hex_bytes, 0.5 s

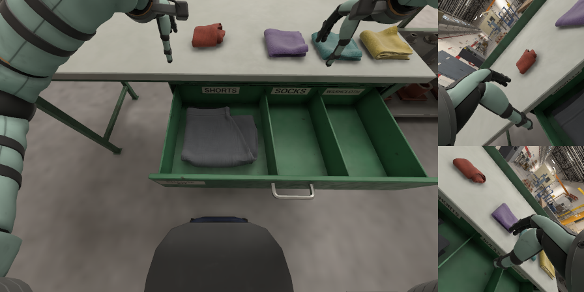R 251 213 351, 0 100 8, -1 -8 100, 65, tips 12 0 105, 18 78 106, 3 79 106. L -120 223 389, 0 99 14, 1 14 -99, 81, tips 13 11 103, 18 -89 104, 3 -89 105. Base. Head 0 45. Camera 549, 0 91 42, 100 0 0

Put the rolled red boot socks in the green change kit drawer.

7F77FD8008008018003088008008008008008008008008008098037FC8017FF8000008008008008008008008008008008503A97EC800800
